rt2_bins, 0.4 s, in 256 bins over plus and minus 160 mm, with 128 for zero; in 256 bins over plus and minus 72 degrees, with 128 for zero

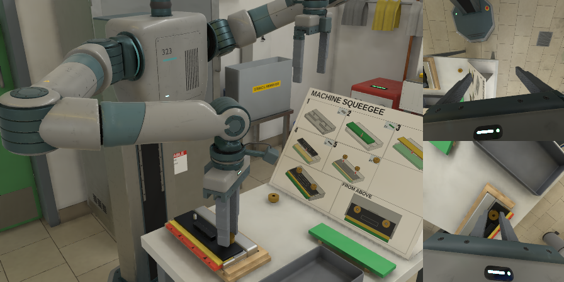R 557 -297 65, 0 0 -100, 28 -96 0, 33. L 452 204 296, 0 0 -100, 0 100 0, 128. Base. Camera 1005 -836 579, -62 68 -39, 75 67 -2

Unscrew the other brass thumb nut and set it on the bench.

0 128 128 128 128 128 157 254 128 128 128 128 128 128 0 128 128 128
